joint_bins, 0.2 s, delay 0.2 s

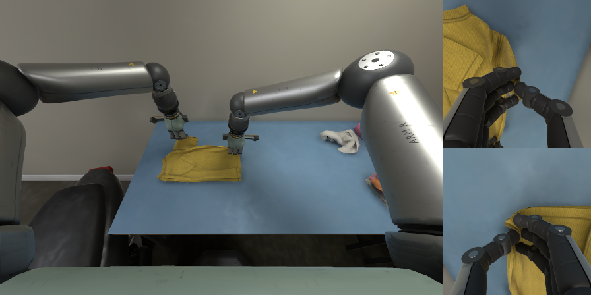R joints 107 12 -124 90 -56 2 -12, 613 -61 44, 25 0 -97, -97 0 -25, 0, tips 0 -6 142, 23 4 144, 0 12 147, -23 4 144. L joints 108 31 -115 91 -68 2 -31, 643 193 115, 26 1 -97, 97 0 26, 0, tips 0 5 142, 23 -4 144, 0 -11 147, -23 -3 144. Torso joints 658. Base. Head 0 49. Camera 134 1 601, 66 0 -75, 0 -100 0

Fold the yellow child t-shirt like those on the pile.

129 130 127 141 129 111 136 0 128 129 128 128 128 128 128 128 128 128 128 128 130 138 129 153 128 112 142 0 128 128 128 128 128 128 128 128 128 128 128 128 128 128 128 128 128 128
